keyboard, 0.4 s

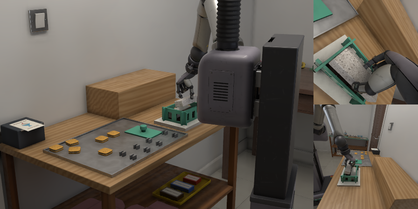R 121 512 1738, 19 97 -15, -76 24 60, 24, tips 13 14 104, 13 63 105, 6 38 53, -8 36 46. Base. Camera 1421, 0 30 95, 100 1 0

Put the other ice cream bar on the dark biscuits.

> f4 k1 x15
